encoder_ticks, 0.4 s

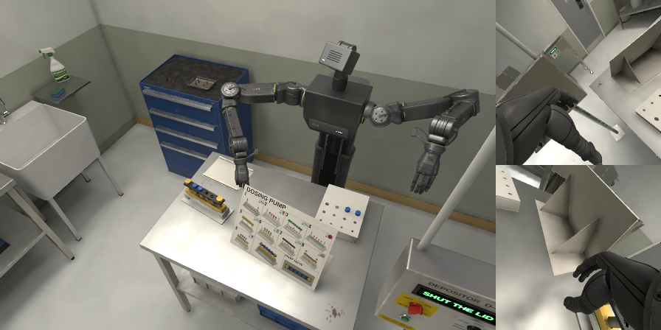R joints 97 66 -114 110 78 -38 15, 509 -243 1039, -2 0 -100, 83 56 -2, 35, tips 13 16 104, 20 63 106, 5 63 105, -8 34 56, -18 33 50. L joints 37 117 -17 118 108 -64 20, 391 412 1303, 0 0 -100, -100 0 0, 81, tips 13 10 103, 18 -89 104, 3 -90 105, -11 -90 102, -24 -88 86. Torso joints 838. Base. Camera 1322 306 2197, -58 -38 -72, -50 87 -5
3152,2801,756,3303,2938,1620,2221,35,13,16,104,20,63,106,5,63,105,-8,34,56,-18,33,50,2471,3377,1856,3389,3278,1319,2271,81,13,10,103,18,-89,104,3,-90,105,-11,-90,102,-24,-88,86,838,0,0,2048

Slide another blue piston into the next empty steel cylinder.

3113,2686,772,3459,2672,1550,2576,35,13,16,104,20,62,106,5,63,105,-8,34,55,-18,33,50,2470,3376,1859,3387,3279,1317,2270,81,13,10,103,18,-89,104,3,-90,105,-11,-90,102,-24,-88,86,837,0,0,2048
